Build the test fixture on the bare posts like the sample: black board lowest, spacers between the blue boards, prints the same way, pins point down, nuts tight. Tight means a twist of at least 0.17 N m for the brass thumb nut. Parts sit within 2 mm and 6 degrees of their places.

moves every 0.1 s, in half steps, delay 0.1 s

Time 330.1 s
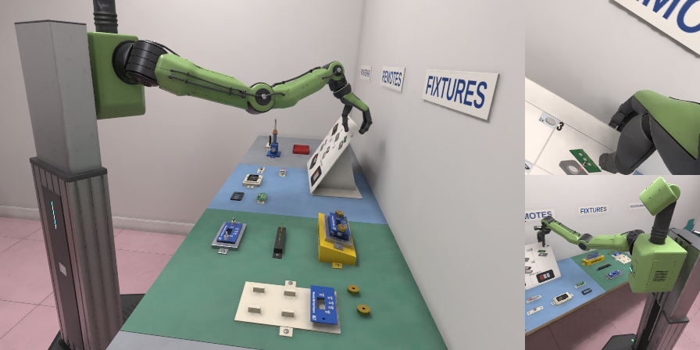C518 R585556566500600510600500491036t515522624i521572626m504573625r487573622e497529531

hold
hold
Rt500504500i500495500m500496500r500495500
Rt500505500i500494500m500495500
Rt500505500i500494500m500495500r500494500
Rt500504500i500494500m500495500r500494500
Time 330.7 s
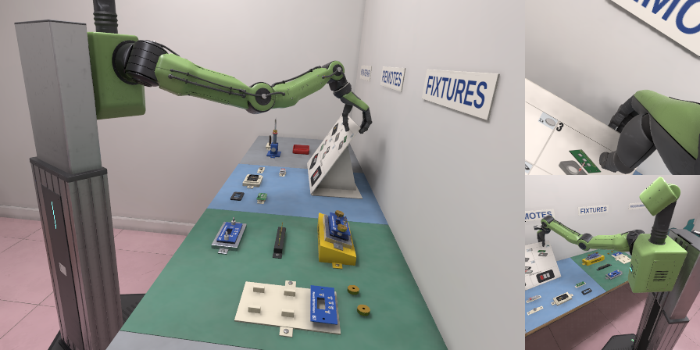C518 R585556566500600510600500491028t515525624i521567626m504569625r487569622e497529531

Rt500504500i500494500m500495500r500494500
Rt500504500i500494500m500495500r500494500
Rt500504500i500494500m500495500r500494500
Rt500504500i500494500m500495500r500494500
Rt500504500i500493500m500495500r500494500
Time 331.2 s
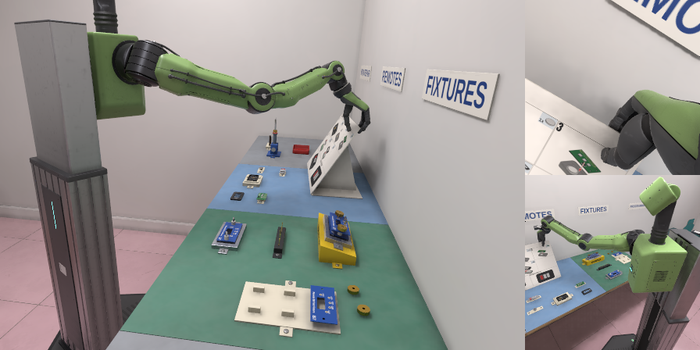C518 R585556566500600510600500491014t515531624i521559626m504561625r487560622e497529531

Rt500505500i500493500m500494500r500494500
Rt500505500i500499499m500494500r500494500
Rt500501500i500500499m500494500
Rt500502499i500496498m500499499r500495499
Rt500506498i500492498m500500499r500497499
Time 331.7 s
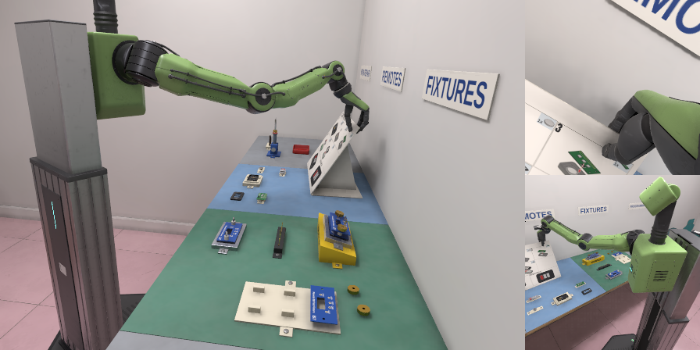C518 R585556566500600510600501491004t515535625i521555626m504553626r487553623e497529531

Rt501511497i499490498m500499499r501497499
Rr501497499
hold
Rr500499499
Ri500490496
